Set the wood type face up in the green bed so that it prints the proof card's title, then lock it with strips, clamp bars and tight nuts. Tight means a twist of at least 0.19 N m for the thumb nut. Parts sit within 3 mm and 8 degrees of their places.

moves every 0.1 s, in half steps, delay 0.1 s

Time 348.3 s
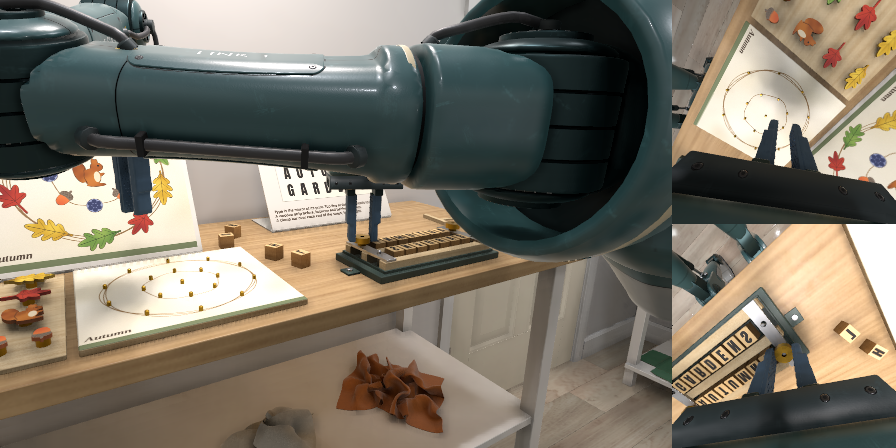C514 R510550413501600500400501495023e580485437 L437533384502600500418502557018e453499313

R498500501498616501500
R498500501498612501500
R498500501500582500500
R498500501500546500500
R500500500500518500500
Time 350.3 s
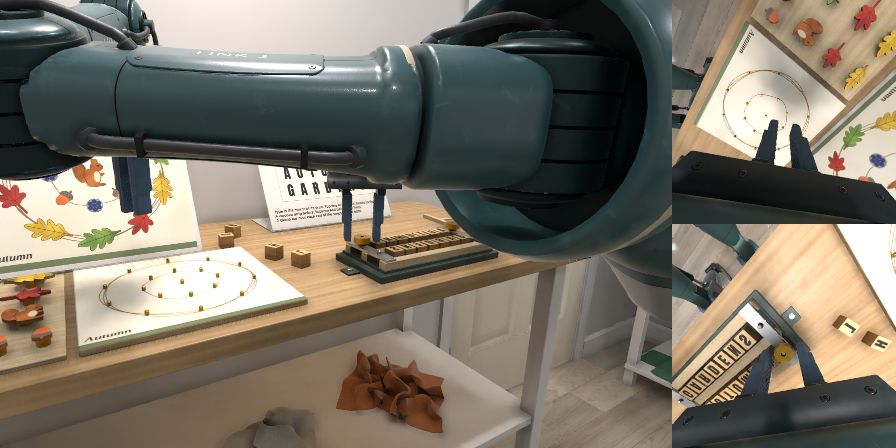C514 R510550413501600499401500484034e580485438 L437533384502600500418502557018e453499313

R500500500502392499500
R500500500502392499500
R500502500500392500500
R500500500500392500500
R500500500501394502500
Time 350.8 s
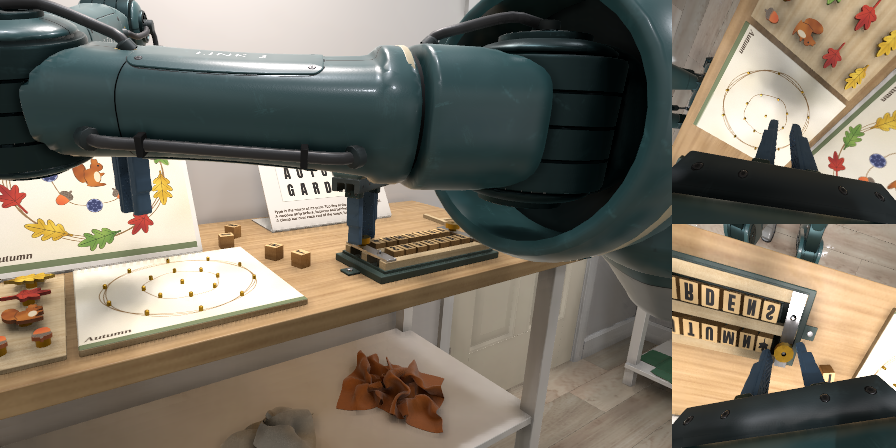C514 R510550413500600500459500409034e580489438 L437533384502600500418502557018e453499313

R500500500501394502500
R500500500500392500500
R500500500500392500500
R500500500500392500500
R500500500500392500500
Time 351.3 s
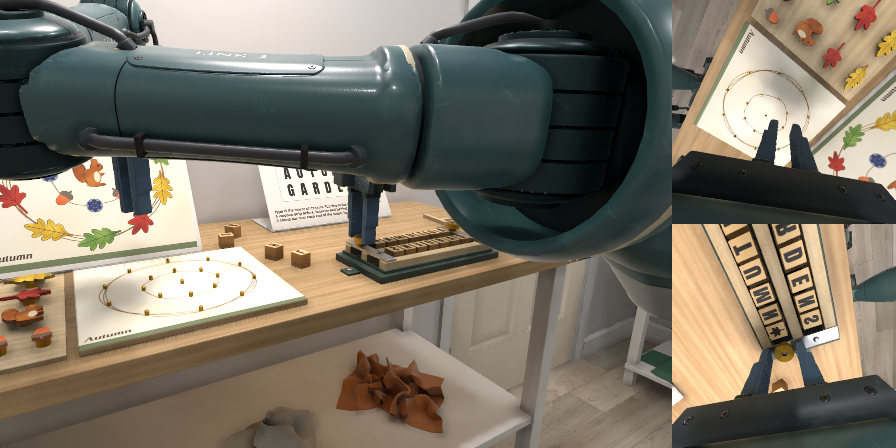C514 R509550413500600499544500410034e581491439 L437533384502600500418502557018e453499313

R499500498500392500500
R499500498500392500500
R500500500500394500500
R501500502500394500500
R500500500501392502500
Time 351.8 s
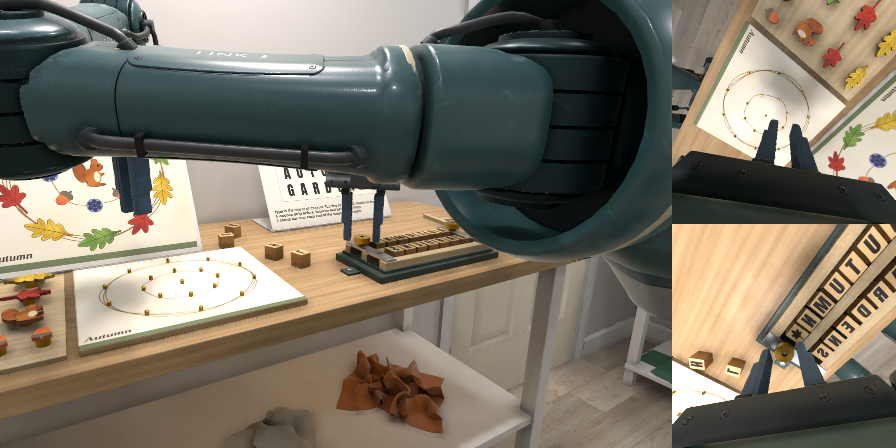C514 R510550413500600499600500496034e581493439 L437533384502600500418502557018e453499313

R500500500501392502500
R500502500500392500500
R500502500502392499500
R500500500502392499500
R500498500500396500500
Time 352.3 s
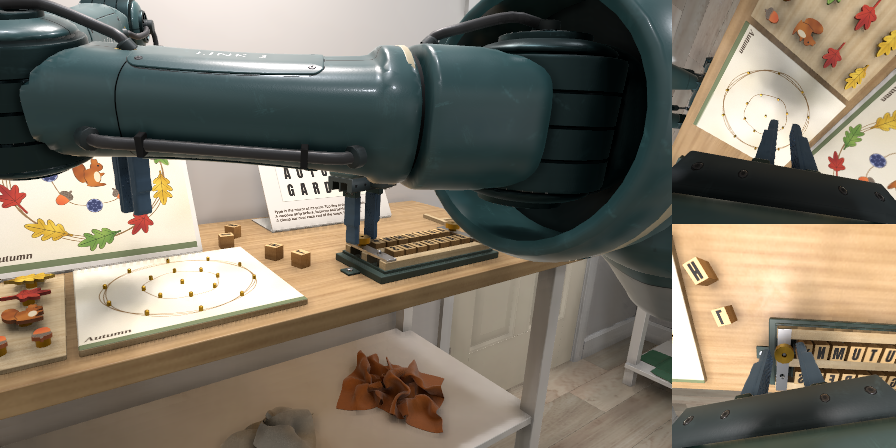C514 R509550413500600499566501575034e581495440 L437533384502600500418502557018e453499313

R500500500500428500500
R500500500500470500500
R500500500500494500500
R500500500500500500466
hold
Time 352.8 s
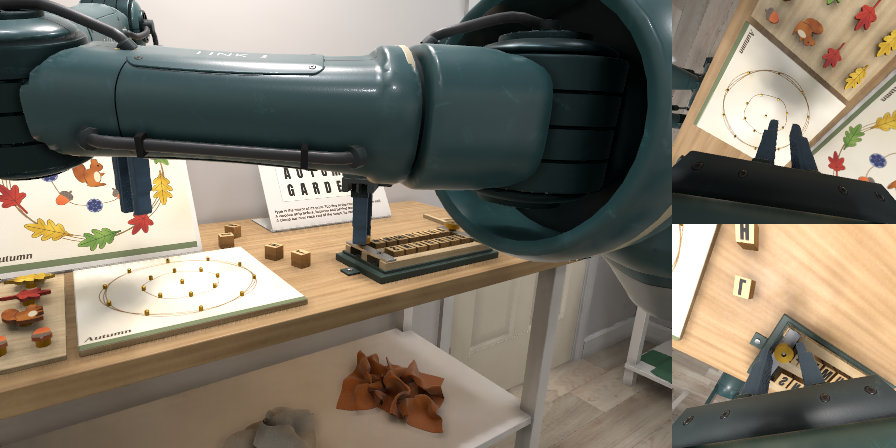C514 R510550413500600499520501598034e580496440 L437533384502600500418502557018e453499313

hold
hold
R500500500500504500500
R500500500500538500500
R500500500500582500500
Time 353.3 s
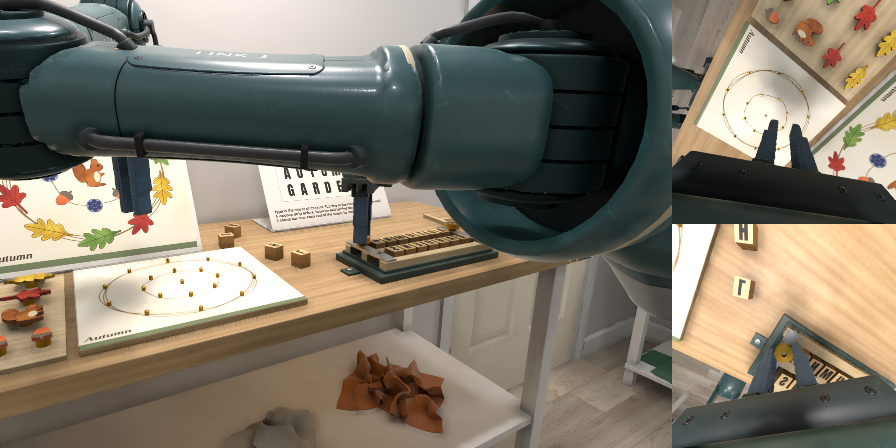C514 R510550413500600499524501597023e580496440 L437533384502600500418502557018e453498313

R500500500500606500500e502486499
R500500500500612500500
R500500500500614500500
R500500500500614500500
R498500501500616500500
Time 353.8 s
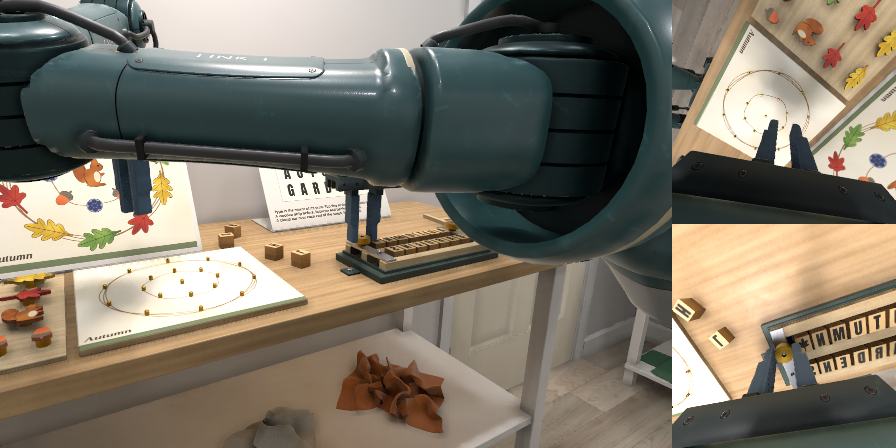C514 R510550413500600499594501535023e581493439 L437533384502600500418502557018e453499313

R498500501498616501500
R498500501498614501500
R498500501500614500500
R498500501500614500500
R498500501500614500500
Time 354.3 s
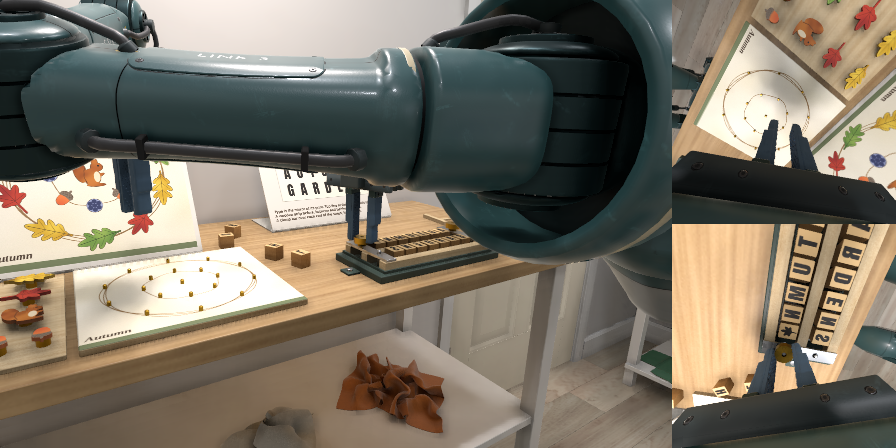C514 R510550413500600500578500437023e581492439 L437533384502600500418502557018e453499313

R498500501500616500500
R498500501500614500500
R498500501500614500500
R498500501498614501500
R498500501498616501500
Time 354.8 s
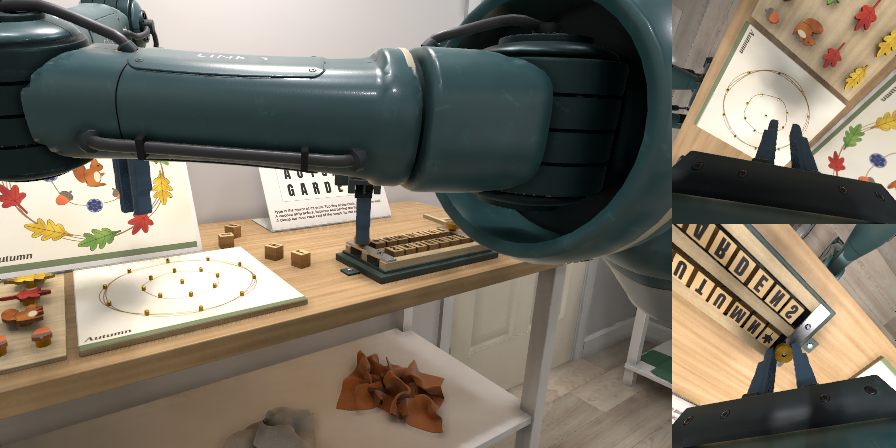C514 R510550413500600500485500401023e581489439 L437533384502600500418502557018e453499313

R498500501500616500500
R498500501500614500500
R498500501500612500500
R498500501500600500500
R498500501500582500500
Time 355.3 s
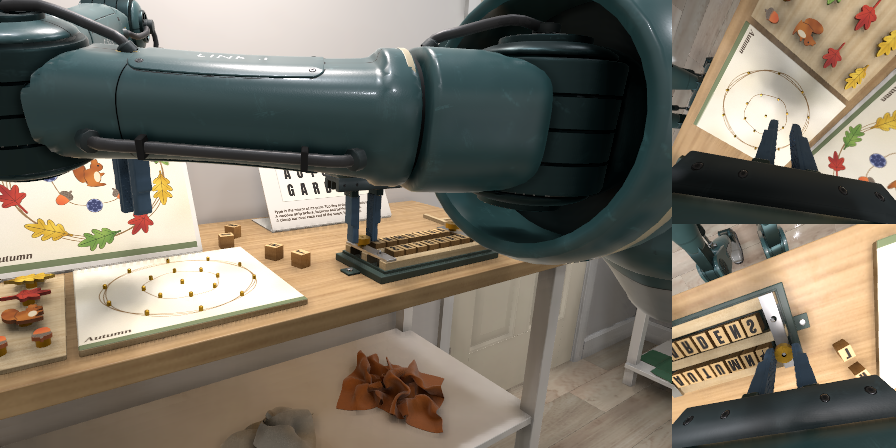C514 R510550413501600500411500454023e580487438 L437533384502600500418502557018e453499313

R498500501498570501500
R498500501498566501500
R498500501500554500500
R498500501500536500500
R500500500500490500500
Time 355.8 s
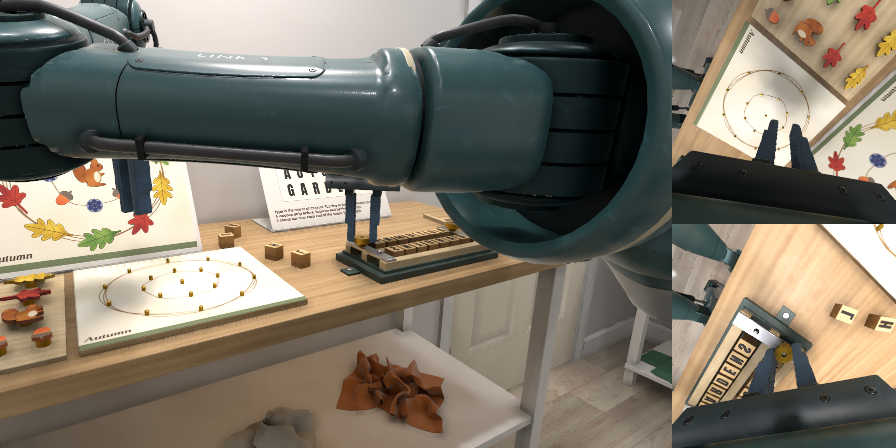C514 R510550413501600499401501515023e580485437 L437533384502600500418502557018e453499313

hold
hold
hold
hold
R500500500500526500500
R500500500500548500500
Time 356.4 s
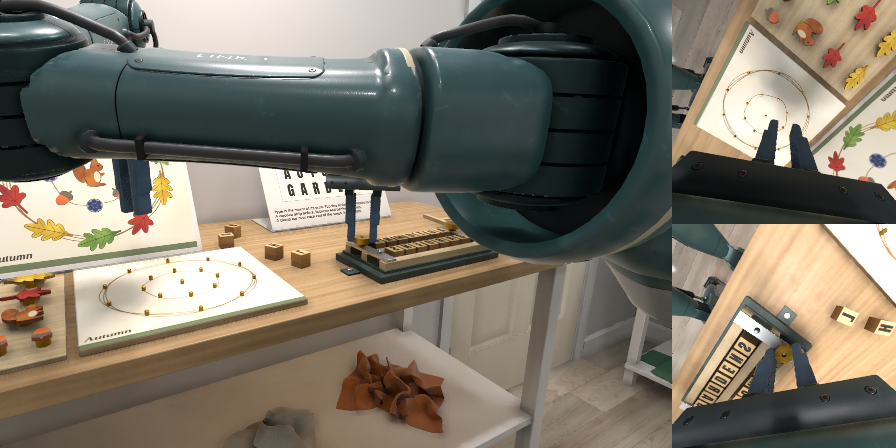C514 R510550413501600499401501511023e580485437 L437533384502600500418502557018e453499313

R500500500500540500500
hold
hold
hold
R500500500500520500500
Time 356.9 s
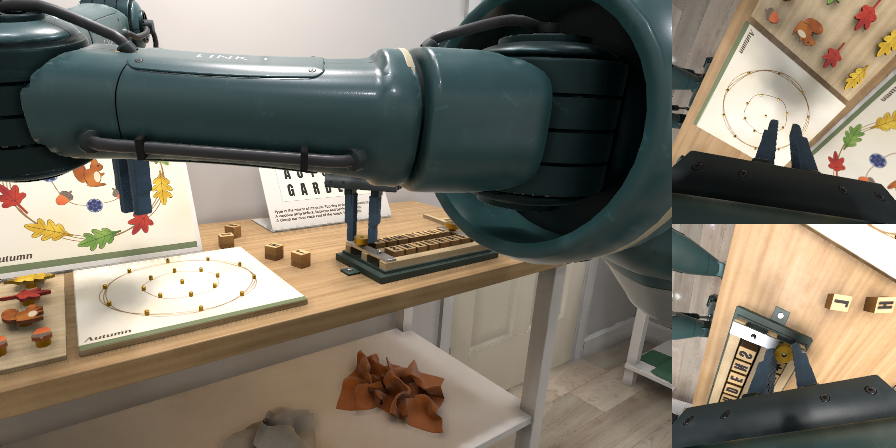C514 R510550413501600499406501533023e580484437 L437533384502600500418502557018e453499313

R500500500500536500500
R500500500500528500500
R500500500500512500500
hold
hold
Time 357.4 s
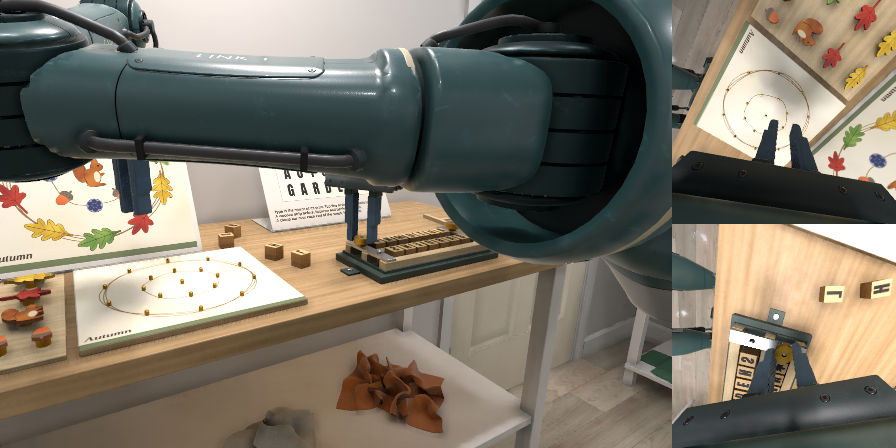C514 R510550413500600499412501548023e580483437 L437533384502600500418502557018e453499313

R500500500500504500515
R500500500500504500510
R500500500500502500500
hold
R500492500
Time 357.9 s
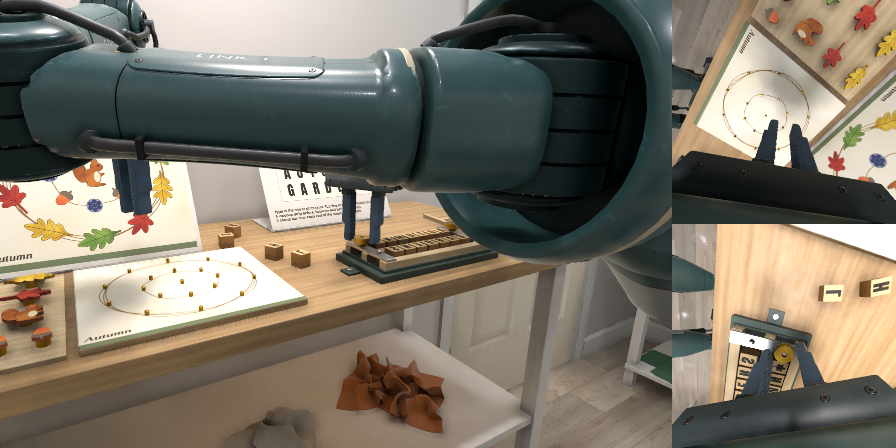C514 R510550413500600499413501549033e580483437 L437533384502600500418502557018e453499313

R500476500
R517466501500498500500
R544468502500492500500
R574468504500486500500
R599460505500482500500
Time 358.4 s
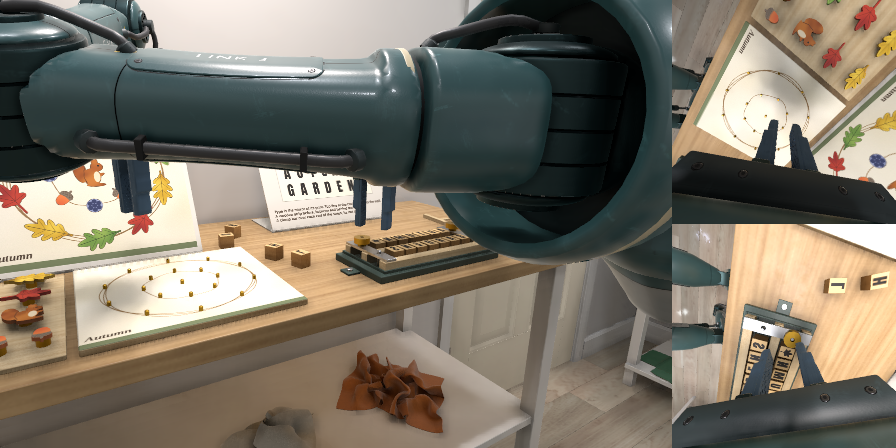C514 R516544413500600499411501546033e584480439 L437533384502600500418502557018e453499313

R614454505500482500500
R620452505500480500500
R620454505499480498517
R618456506498480499500
R602464506499482498500
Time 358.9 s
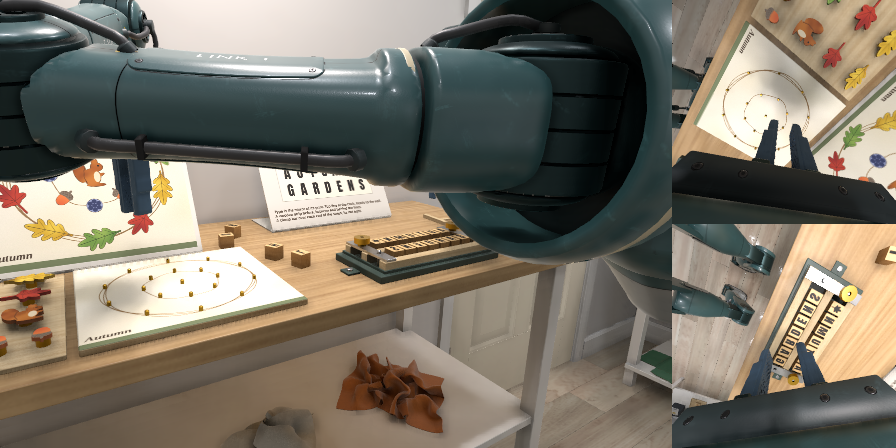C514 R546532415499600499405500530039e610472448 L437533384502600500418502557018e453499313

R576476503499486498500
R546488501499492498500
hold
hold
hold
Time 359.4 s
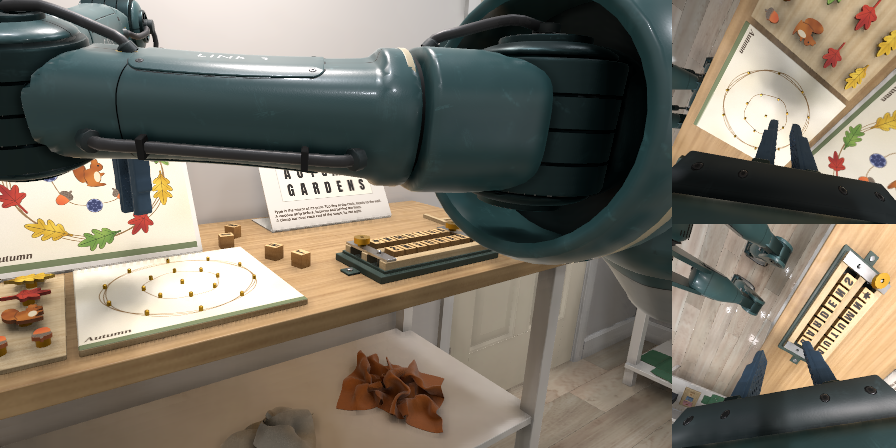C514 R560527415499600499402500522050e627472450 L437533384502600500418502557018e453499313

hold
hold
hold
hold
hold
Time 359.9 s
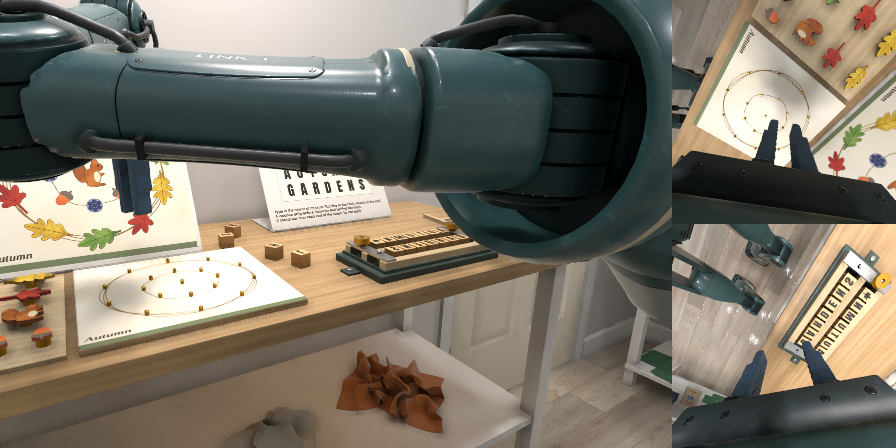C514 R559527415500600499402500522050e627471450 L437533384502600500418502557018e453499313

hold
hold
hold
hold
hold
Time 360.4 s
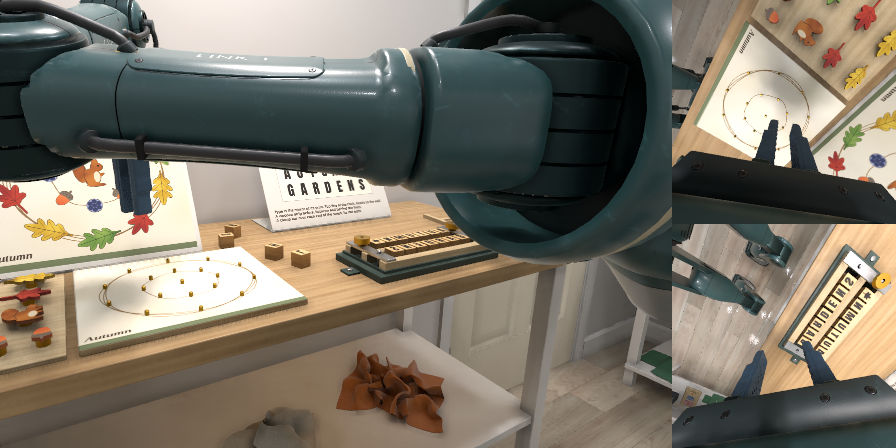C514 R559527415500600499402500522050e627471450 L437533384502600500418502557018e453499313

done
